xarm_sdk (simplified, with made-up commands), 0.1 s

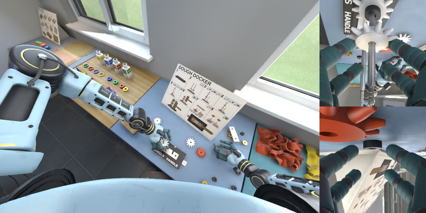R 326 -332 30, 74 42 -53, -49 87 0, 32, tips 19 -25 131, 19 24 131, -19 24 131, -19 -24 131. L 298 -16 124, -16 -55 -82, 96 -28 0, 39, tips 18 27 131, 19 -29 132, -19 -21 130, -19 22 130. Base. Camera 124 2 704, 56 4 -83, 6 -100 0
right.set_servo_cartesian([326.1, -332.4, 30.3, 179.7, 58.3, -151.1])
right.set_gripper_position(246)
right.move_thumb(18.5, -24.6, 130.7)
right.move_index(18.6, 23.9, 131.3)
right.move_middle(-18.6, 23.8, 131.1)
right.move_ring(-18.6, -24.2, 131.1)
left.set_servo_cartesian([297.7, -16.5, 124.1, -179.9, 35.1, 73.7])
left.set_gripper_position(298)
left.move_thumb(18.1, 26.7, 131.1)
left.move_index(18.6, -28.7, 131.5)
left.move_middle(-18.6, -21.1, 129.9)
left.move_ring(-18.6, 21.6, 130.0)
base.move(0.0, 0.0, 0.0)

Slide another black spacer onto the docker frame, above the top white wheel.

right.set_servo_cartesian([326.9, -331.1, 26.7, 179.9, 58.7, -151.0])
right.set_gripper_position(179)
right.move_thumb(18.5, -20.6, 130.7)
right.move_index(18.6, 18.9, 131.3)
right.move_middle(-18.6, 18.8, 131.1)
right.move_ring(-18.6, -19.2, 131.1)
left.set_servo_cartesian([297.9, -15.2, 93.7, -180.1, 35.0, 73.8])
left.set_gripper_position(184)
left.move_thumb(18.1, 22.8, 130.2)
left.move_index(18.6, -21.5, 130.4)
left.move_middle(-18.6, -21.4, 129.6)
left.move_ring(-18.6, 21.5, 129.7)
base.move(0.0, 0.1, 0.0)
